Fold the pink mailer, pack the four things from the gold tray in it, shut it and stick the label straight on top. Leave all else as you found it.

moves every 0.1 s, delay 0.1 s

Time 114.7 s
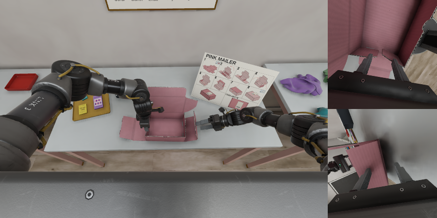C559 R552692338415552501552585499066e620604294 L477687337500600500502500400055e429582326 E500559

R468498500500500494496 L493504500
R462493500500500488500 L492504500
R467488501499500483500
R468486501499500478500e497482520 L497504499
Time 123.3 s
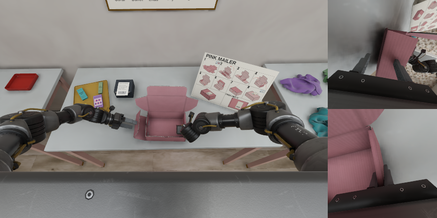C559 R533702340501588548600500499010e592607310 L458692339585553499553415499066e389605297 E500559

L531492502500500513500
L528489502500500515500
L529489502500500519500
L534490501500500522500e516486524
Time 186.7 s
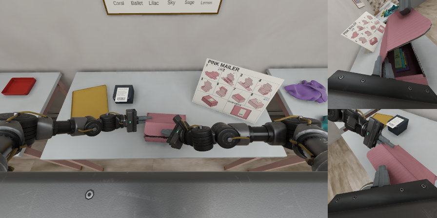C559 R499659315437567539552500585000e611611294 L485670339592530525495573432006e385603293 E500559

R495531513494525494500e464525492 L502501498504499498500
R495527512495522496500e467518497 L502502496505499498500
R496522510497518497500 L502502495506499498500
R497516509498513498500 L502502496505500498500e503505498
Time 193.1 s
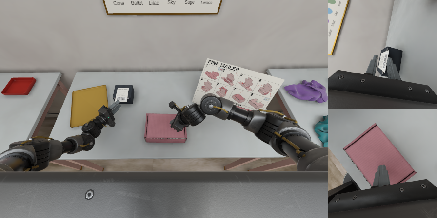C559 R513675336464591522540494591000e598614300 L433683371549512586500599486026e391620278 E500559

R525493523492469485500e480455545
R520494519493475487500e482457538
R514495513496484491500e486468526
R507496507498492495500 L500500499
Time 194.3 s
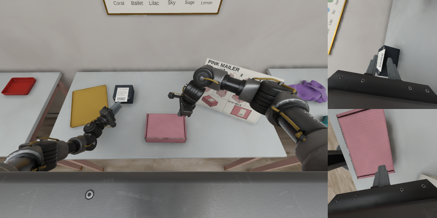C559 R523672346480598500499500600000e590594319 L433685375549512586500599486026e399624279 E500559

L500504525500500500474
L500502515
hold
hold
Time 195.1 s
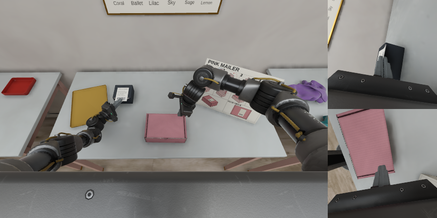C559 R523672346480598500499500600000e590594319 L433686381549512586500599486000e410626284 E500559

L500474500
L500459498
L503453490
L516460475
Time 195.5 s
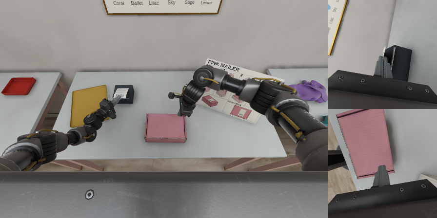C559 R523672346480598500499500600000e590594319 L433674380549512587500599486000e389615284 E500559

L532476458499501500500e468482490
L543491446e484497486
L545496443e494505485
L544499443500501500500
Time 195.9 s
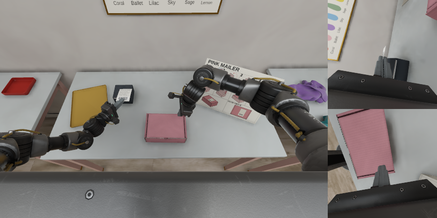C559 R523672346480598500499500600000e590594319 L445667366549513586500599485000e381610280 E500559

R500500500 L544500444
L545500444499501499500
L545500443499501499500
L545500443e518522480
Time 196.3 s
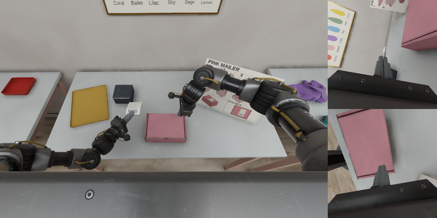C559 R523672346480598500499500600000e590594319 L462667344550514586500599484000e382616273 E500559

L545501445500501500500
L549501452
L551503464499501500500
L553505481
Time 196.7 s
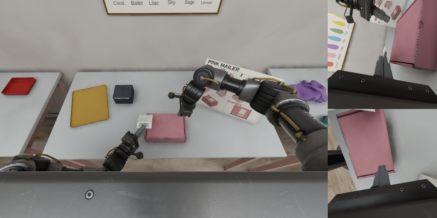C559 R523672346480598500499500600000e590594319 L479668325551515585500599483000e390625266 E500559

L552506497e544520502
L551506508e547516507
L548506511e545513508
L541506510500500500500e539510506
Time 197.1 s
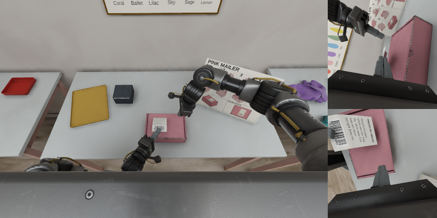C559 R523672346480598500499500600000e590594319 L499670324551515585500599483000e406633265 E500559

L532505507
L518502504
hold
hold
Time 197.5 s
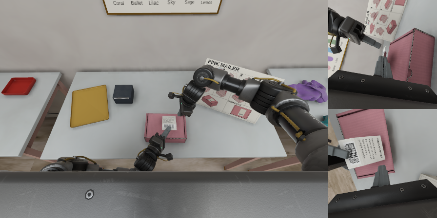C559 R523672346480598500499500600000e589594319 L509671326551515585500599483000e418636266 E500559

hold
hold
R490503500e492497504 L500510502
R480507500500501500500e482495507 L500519504
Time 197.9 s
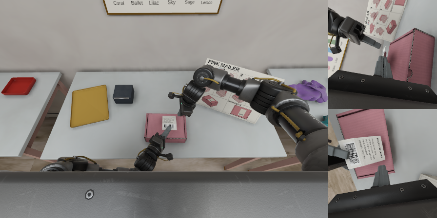C559 R523672346480598500499500600000e590594319 L509671326551515585500599483000e419636267 E500559

R473510501500502500500e476497507 L500524502
R475512502 L499521499
R478514502 L500517496
R482516501 L500513497
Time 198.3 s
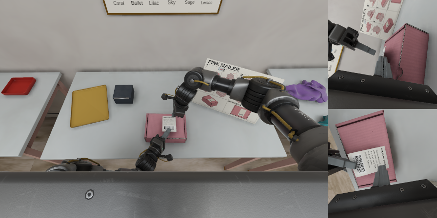C559 R514676346480598500501500600000e582593321 L510680327551515585500599483000e422637265 E500559

R490518500 L500508498
R496520500
R499518500
R500514500 L501499499500500500514
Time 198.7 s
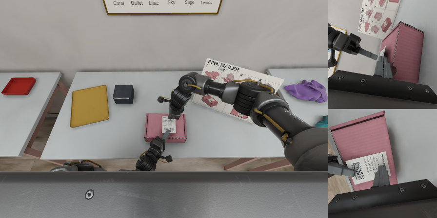C559 R510684346480598500501500600000e575597320 L509682326551515585500599483000e424638263 E500559

R500508500 L500498499500500500512
R501504500 L500497499
L500497499
L500498498
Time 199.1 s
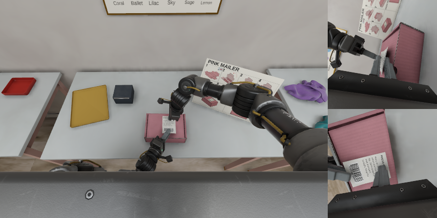C559 R510685347479598501501500600000e575598320 L509682326551515585500599483012e423637264 E500559

L500498489
L499498478
L499497471
L499496472
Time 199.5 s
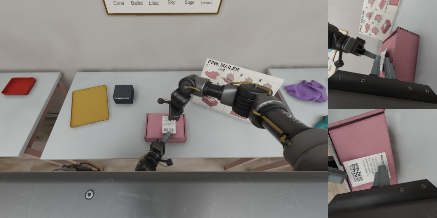C559 R510685347480598501501500600000e575597320 L509681321551515585500598483012e423638261 E500559

L500497482
L500499492
hold
hold
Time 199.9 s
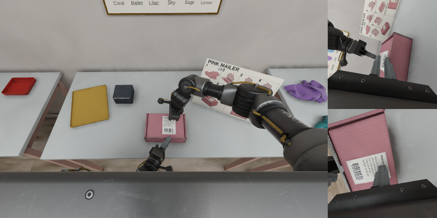C559 R510685347480598501501499600000e575598320 L509680315551515585500599483012e422639257 E500559

hold
R500498495 L495496498500500500518e494498504
R500494489 L489492495
R500495483 L481486491
R500499481 L477483487
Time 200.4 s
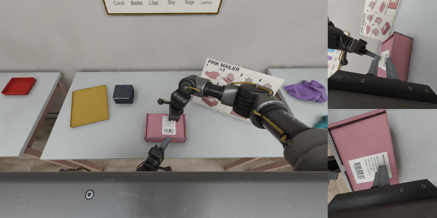C559 R510685345480598501501500600000e576598319 L507679314551515585500599483028e419638257 E500559

R499505486 L474481485
R500508493 L475482485
R500507499 L478484488
R500503499 L483488491
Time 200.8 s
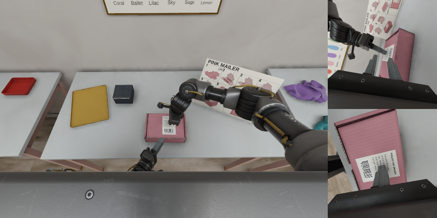C559 R510685340480598501501499600000e578600318 L499672309551515585499598483030e409636256 E500559

R500498495 L491493496
R500493488 L497497499
R500494483
R500499481
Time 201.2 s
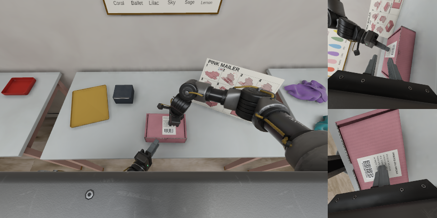C559 R510684337480598501501500600000e580600317 L494669306551515585500598483030e404634254 E500559

R500506486
R500509494
hold
R499503500
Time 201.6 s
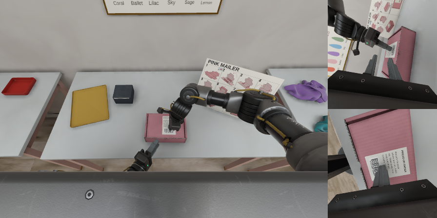C559 R510686333480598501501499600000e580602316 L494669306551515585500599483030e404634255 E500559

R499498494
R499493488
R499494483
R500499482
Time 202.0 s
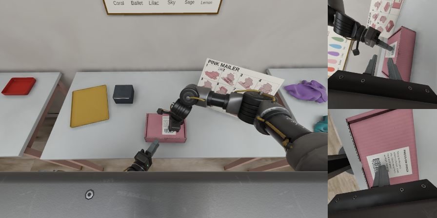C559 R510685331480598501501500600000e581602315 L494669306551515585500599483030e404634254 E500559

R500506486
R500509493
R500507499
hold
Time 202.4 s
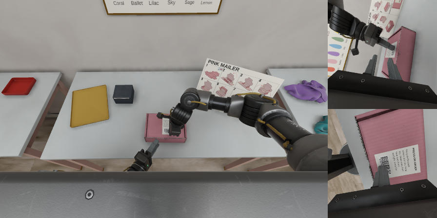C559 R509686326480598501501500600000e582604314 L494669306551515585500599483030e404634255 E500559

hold
R500492500
R503481499500500501530
R514468498500500502500e522483507
R529465496500500503500e539473508
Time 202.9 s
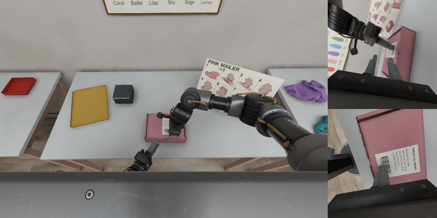C559 R510683325479598501501500600000e583603314 L494669306551515585500599483030e404634254 E500559

R545467495500500505500e556472500
R554473493499500506500e567477488
R559476493499500507500e571482476
R558478494500500507500e568480471
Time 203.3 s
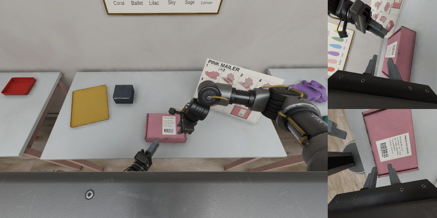C559 R524671324474597501501499600030e601594314 L494669306551515585500599483030e404634254 E500559

R549481495500500506500
R538485495500500504500
R521491497
hold
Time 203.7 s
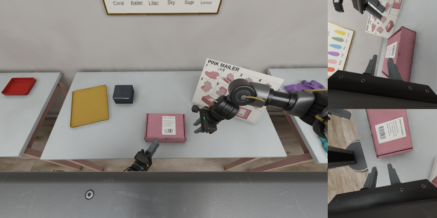C559 R543664322467594501502499600030e623588305 L494669306551515585500599483030e404634255 E500559

hold
hold
hold
hold
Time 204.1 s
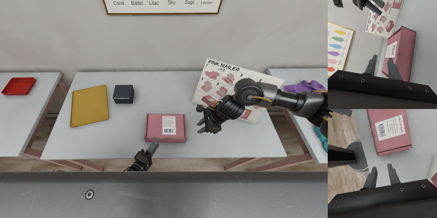C559 R545663322466594501502500600030e626587303 L494669306551515585500599483030e404634254 E500559

R501500500500500501500
R500500500
hold
hold
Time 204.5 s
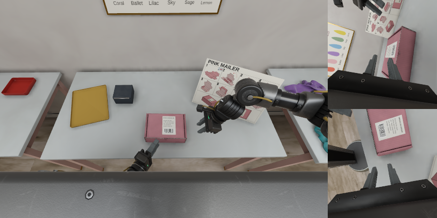C559 R545663322466594501502500600030e626587303 L494669306551515585500599483030e404634254 E500559

hold
hold
hold
hold
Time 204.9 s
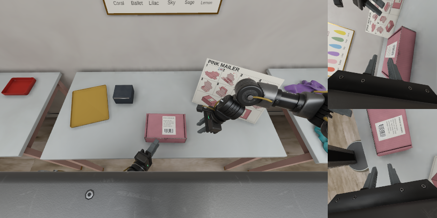C559 R545663322466594501502500600030e626587303 L494669306551515585500599483030e404634254 E500559

hold
hold
hold
hold
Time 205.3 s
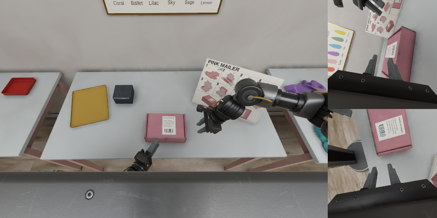C559 R545663322466594501502500600030e626587303 L494669306551515585500599483030e404634254 E500559

done
